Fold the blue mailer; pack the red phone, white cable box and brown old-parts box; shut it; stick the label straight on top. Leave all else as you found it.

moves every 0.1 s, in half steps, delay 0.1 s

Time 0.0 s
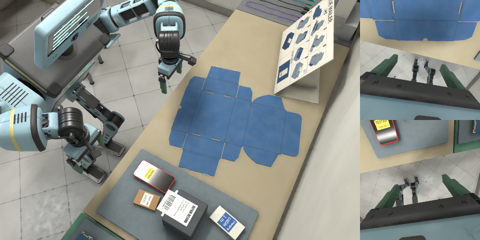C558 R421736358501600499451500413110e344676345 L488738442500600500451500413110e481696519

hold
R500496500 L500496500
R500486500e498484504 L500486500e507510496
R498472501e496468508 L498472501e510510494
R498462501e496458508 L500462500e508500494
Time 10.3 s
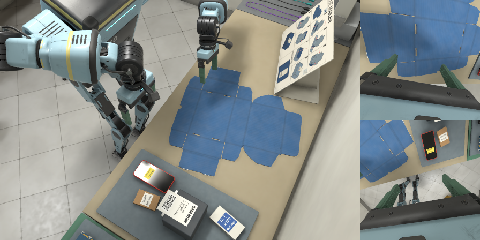C558 R467695379501600499445500417110e390632380 L527748459506595468455474415110e539696553

L478516545522484513500
L484510537519486510500
L488506529514490507500
L490504519510494505500
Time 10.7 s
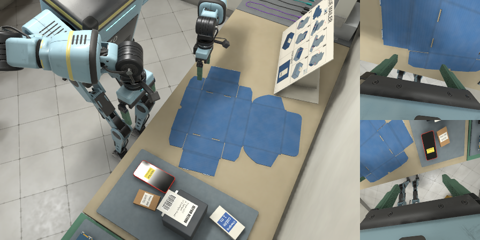C558 R467695379501600499445500417110e390632380 L522752469499599485468486406110e539696554

L495504512507496502500
hold
L500500500
hold
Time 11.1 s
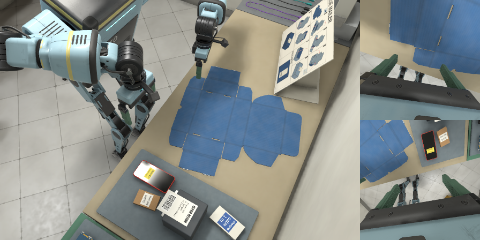C558 R467695379501600499445500417110e390632380 L521752472498599490472490405110e539696554

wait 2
R497500497
R492500491502504499500
R487498485500508497500
R482496479499510496500e474500501
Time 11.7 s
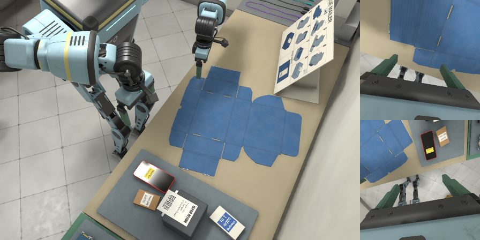C558 R466695378501600500443501418110e389632379 L521752472498599490472490405110e539696554

R475496474500512494500e469500500
R470498468503514495500e461506497
R463500463505516493500e454510495
R458502460505520490500e446514496
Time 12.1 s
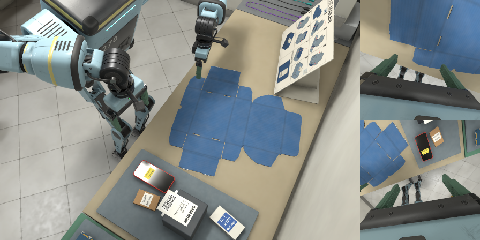C558 R460694372506600501436504424110e382633379 L521752472498599490472490405110e539696554

R455504459505522490500e441516495
R452510462508522491500e438524495
R449514465509522489500e435530495
R449522467511522488500e432538494
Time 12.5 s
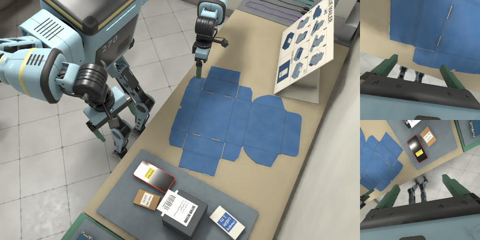C558 R450696363514599505425514436110e369637378 L521753472497599490472490405110e539696554

R453526472514522486500e435542495
R458536481517522486500e438552492
R464542489520520486500e441560492
R472548498521518485500e447568490
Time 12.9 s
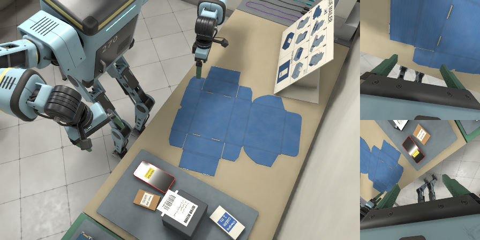C558 R440703358526596513418529451110e355647376 L521752472498599490472490405110e539696554

R482552507524514485500
R494556518524512485500
R506560526524508485500e473584486
R517558530524504485500e487592482
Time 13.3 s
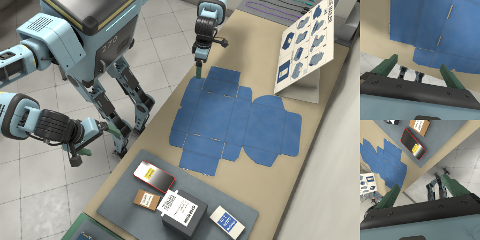C558 R437715360539588526418546467110e345663374 L521752472498599490472490405110e539696554

R525560529521498488500e505592478
R534562524518492490500e516594476
R541562520512488492500
R548566522506484495500e545586475
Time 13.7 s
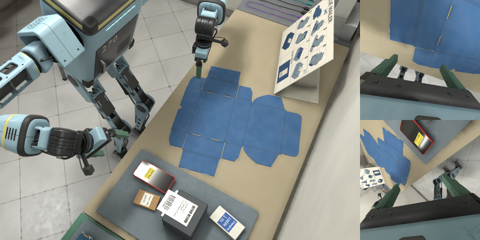C558 R443728366546579540423558472110e344683369 L521752472498599490472490405110e539696554

R555562524502480496500e560576475
R563558528499476498500e573564475
R566556531496474501500e583556477
R568548534490472501500e587544482
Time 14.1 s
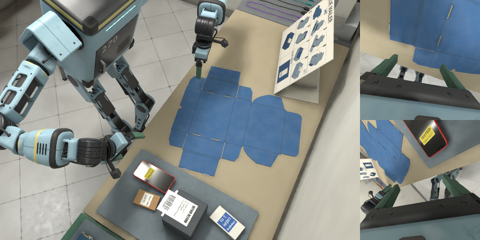C558 R456741371540578548430560461110e357700364 L521752472498599490472490405110e539696554

R568544537487470503500e589534485
R565534534483470504500e592520488
R564528532481470506500e592510490
R561522529480470504500e593498495
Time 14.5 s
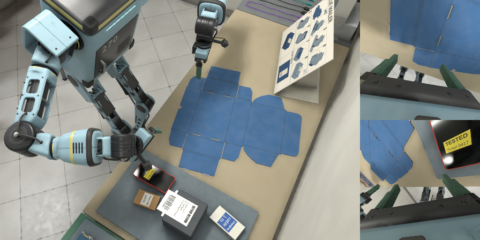C558 R471750379526584547440553440110e377708360 L521752472498599490472490405110e539696554

R556518526478472505500e585492498
R552512524475474505500e582484501
R547508518475476505500e575480505
R543502513474478504500e567476508
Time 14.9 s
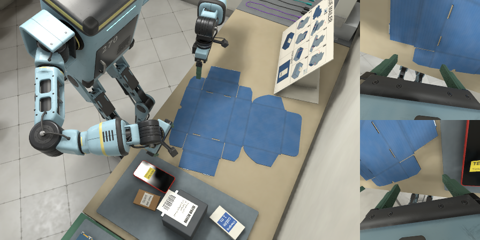C558 R483754384513592536453538421110e396706360 L521753472498599490472490405110e539697554

R537500510475480505500e560476509
R532498507478482505500e555476509
R528496502480484504500e547476510
R524494501481486503500e536478509
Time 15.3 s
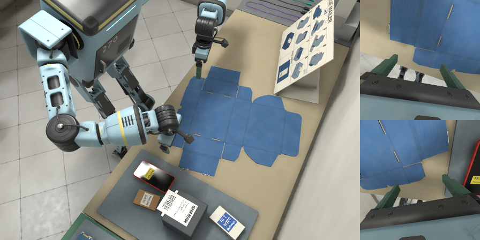C558 R491754386506598521464522409110e410701362 L521753472497599490472490405110e539697554

R518494500486490502500e528482508
R513496500488492502500e521486506
R510496499492496499500e514488504
R506500500496498501500
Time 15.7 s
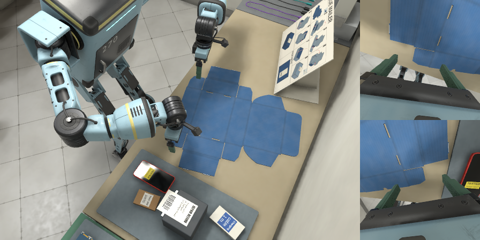C558 R495752386503599511471511405110e417697364 L521752472498599490472490405110e539696554

hold
hold
R499504498500500500478 L500504500501500502478
R497520503 L496520501
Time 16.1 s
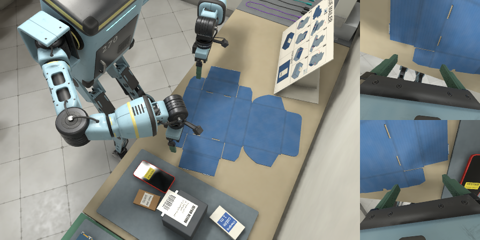C558 R495752386503599510471510405110e418696364 L521752472497599490472490405110e539696554

R495540507499500498461 L491538502500500500460
R495550510 L490548503500502500472
R494552508498500501468 L491548502502502499465
R495552510 L491548502
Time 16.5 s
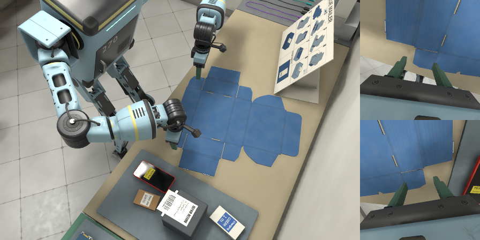C558 R494761388503600509471510405060e418700364 L519761473497600491471490405060e539700553

R495548507499502498500 L490544501501500502500
R497534505 L494532500e499510496
R500520503500500500500 L497520500
R501512502 L500512500
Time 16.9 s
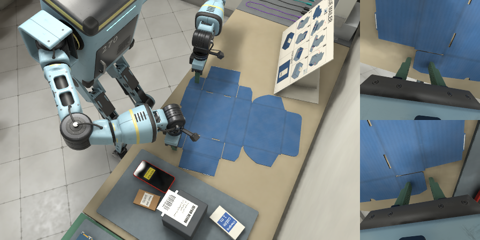C558 R493770389503600508471509405045e418704365 L518769473497600492471491405045e538704552

R500510500 L500512500
R500512500 L502506499
hold
hold
R502508509 L499504490
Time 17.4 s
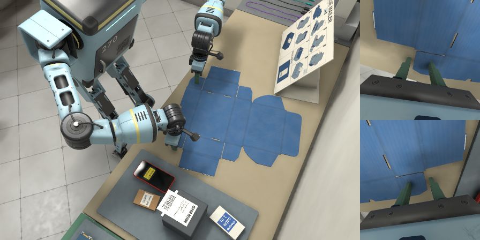C558 R493770389503600508471508405045e418705365 L518770473497600492471491405045e538705552

R506504516 L496502483
R506502519 L496502480
R506500516 L498500486
R503494510e500492500 L499494493496500501500
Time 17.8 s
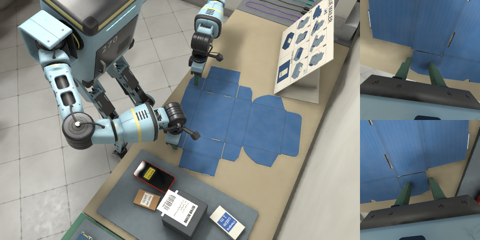C558 R494770391503600507470508405046e419705366 L517770471497600493471492405046e538705549

R503486510506500498500 L499486493493500501500
R503476510 L498474491
R503468513504498499500 L495466488
R506462519 L494462481
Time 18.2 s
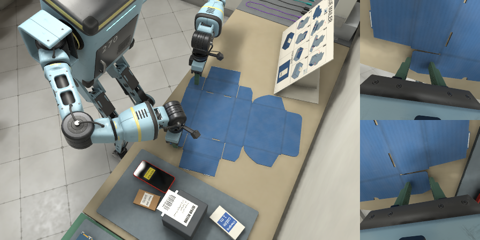C558 R494768391503600508470509405046e419703365 L517768470497600491471491405046e538704550

R507462523 L495462478
R509468526 L494466474
R512474532504500499500 L491472468496500501500
R517480551510500497500 L484478448490500503500
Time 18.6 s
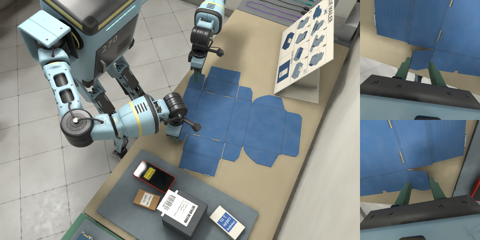C558 R495759394503600508471509405046e420700365 L516760468497600491471491405047e539701547

R521486571519498494500e521504509 L480486427481502506500e499502462
R526502583526498494500e519516510 L476500416474502509500e496514467
R525524579530498493500e512532511 L477524420469502510500e495532478
R521546568533498493500 L480546430469500510500
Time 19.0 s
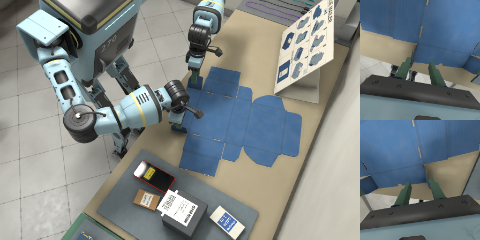C558 R499752406507598517471518406045e424698367 L512752456495598482472481406045e539699539

R517560554532500494500 L486562446472500510500
R515546540528500492500 L489550457472500508500
R508526528521500490500 L492526472477500504500
R501528517515500493500 L492528488483500504500
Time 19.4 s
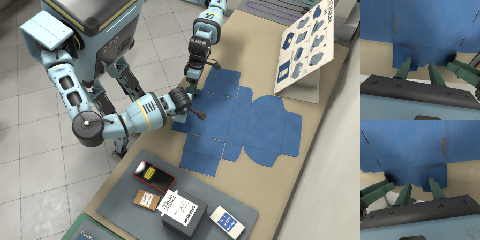C558 R503761418511592537473539412045e425708369 L509761443488592463474461412045e538708538

R501526507512500495500 L498526494487500503500
R503520503 L500520497
R501512502 L500514497
hold
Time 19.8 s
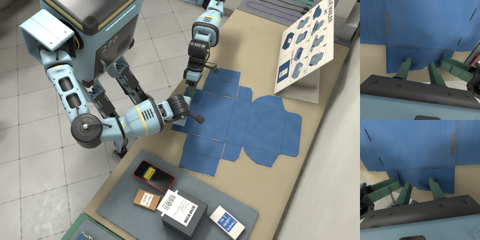C558 R503765421514588545474547415045e423712370 L508765441486588455474453416045e536713541

hold
R499488493487500506500 L504488505516500497500
R494464481471500509500 L507464518530500493500
R489452459459500511500 L514452538539500488500
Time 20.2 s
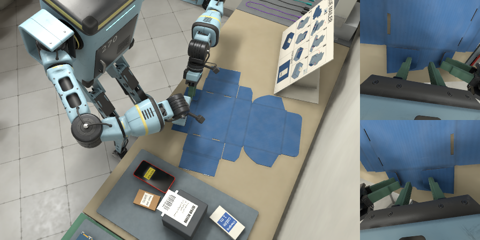C558 R503764420513590541474543414045e424711370 L508764442487590459474457413045e537711539

R482462442455500515487e521436497 L516460560545500485487e508438469
R479488432455500515500e514450498 L521486571546500487500e504452480
R479514429461500512473 L523512570541500489478e502476493
R487522454478500508500 L515520545525500495500
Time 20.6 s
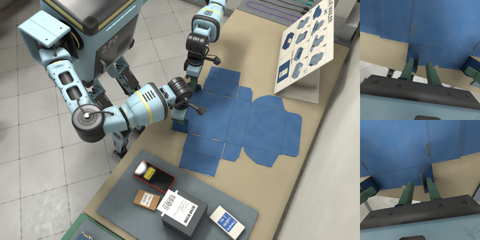C558 R499757409504599510471511405032e428699369 L512757453497599489471489405032e538700533

R496516483493500504482 L504514517509500498482
L500508503
hold
hold
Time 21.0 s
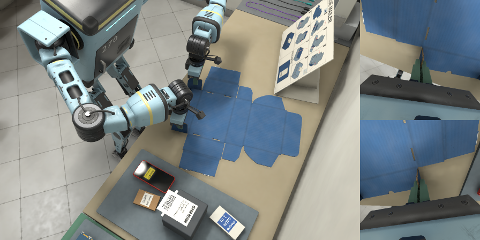C558 R498760403500600500471500404002e428698369 L514760459499600499471499404003e538700533

R497504503 L498504501
R491502511500502500500 L492502509502502499500
R477500522500504500500 L486502520502504499500
R459500538500508500500 L473500533500508500500
R443500554500510500500 L464500547500510500500
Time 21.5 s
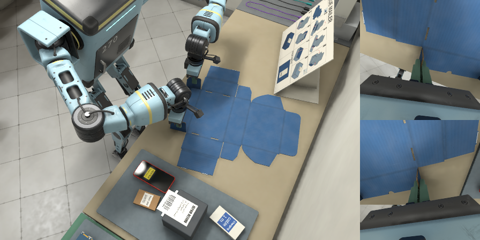C558 R495760405500600500469500405002e427699369 L512760461500600500470500405002e538700534

R430500570500512500500 L454500560500514500500
R420500579500514500500e488504495 L449500567500516500500e504498539
R417500584501516502500e496504498 L446500569501516502500e503498537
R420500581501514502500e504508505 L446500567501516502500e502500533
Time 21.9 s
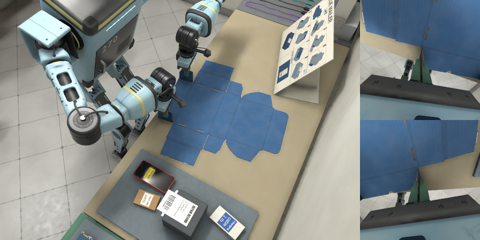C558 R481760419501600499460500408002e424700367 L503760473500600499461500408002e539700542

R426500573501512502500e511512507 L451500560501514502500
R438498563501512502500e516510510 L459500551501512502500
R457500545501508502500e513512510 L473502536501508502500
R474500528500504500500e509508508 L483500523500506500500
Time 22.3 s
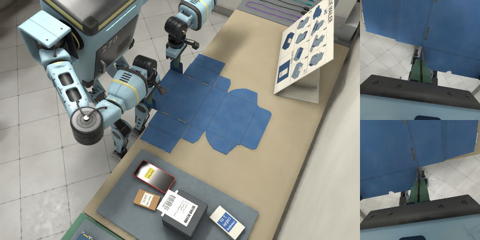C558 R465760435501600500451500413002e426702368 L492760486500600500451500413002e539700548

R486502514
L497500503
R500500500501500502500
hold
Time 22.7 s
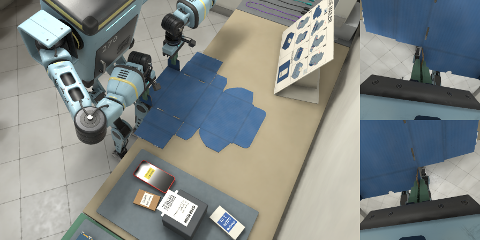C558 R461760439501600499449500414002e427703370 L490760489500600500449500414002e539700549

hold
R500500500500500500516 L502500499500500500516
hold
hold
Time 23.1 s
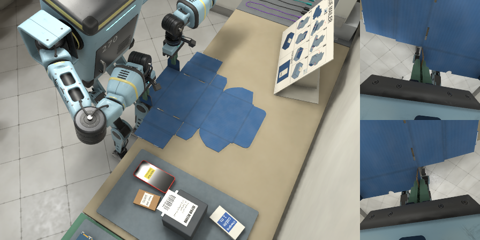C558 R461760439500600500449500414009e427703370 L490760489499600500449500414006e539700549

hold
R507500496500500500514 L505500496500500500514
R539498478 L537498479
R572494458500500500505 L573494459500500500505
